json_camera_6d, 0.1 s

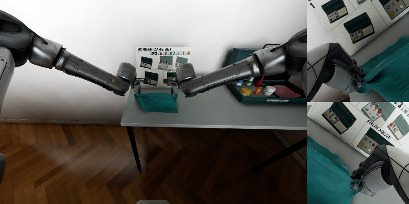R 131 -48 714, 0 74 67, 4 -67 74, 0, tips 17 43 134, 26 53 136, 6 53 135, -11 46 60. L -101 -53 722, 0 74 67, -4 67 -74, 0, tips 17 -43 134, 27 -54 136, 7 -53 135, -11 -47 60. Base. Head 0 42. Camera 523, 0 -74 -67
{"right": {"position": [0.131, -0.048, 0.714], "rotation": [-0.999, -0.025, 0.030, 0.039, -0.672, 0.740], "gripper": 0.000, "thumb": [0.017, 0.043, 0.134], "index": [0.026, 0.053, 0.136], "middle": [0.006, 0.053, 0.135], "ring": [-0.011, 0.046, 0.060]}, "left": {"position": [-0.101, -0.053, 0.722], "rotation": [0.999, 0.023, -0.029, -0.036, 0.674, -0.738], "gripper": 0.000, "thumb": [0.017, -0.043, 0.134], "index": [0.027, -0.054, 0.136], "middle": [0.007, -0.053, 0.135], "ring": [-0.011, -0.047, 0.060]}, "base": [0.000, 0.000, 0.000], "head": [0.000, 0.733]}

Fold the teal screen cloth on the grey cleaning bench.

{"right": {"position": [0.131, -0.048, 0.715], "rotation": [-0.999, -0.024, 0.030, 0.039, -0.673, 0.739], "gripper": 0.000, "thumb": [0.022, 0.082, 0.113], "index": [0.019, 0.033, 0.125], "middle": [0.005, 0.035, 0.123], "ring": [-0.011, 0.046, 0.060]}, "left": {"position": [-0.101, -0.053, 0.722], "rotation": [0.999, 0.023, -0.028, -0.036, 0.674, -0.737], "gripper": 0.000, "thumb": [0.022, -0.081, 0.113], "index": [0.019, -0.032, 0.125], "middle": [0.005, -0.035, 0.123], "ring": [-0.011, -0.047, 0.060]}, "base": [0.000, 0.000, 0.000], "head": [0.000, 0.730]}
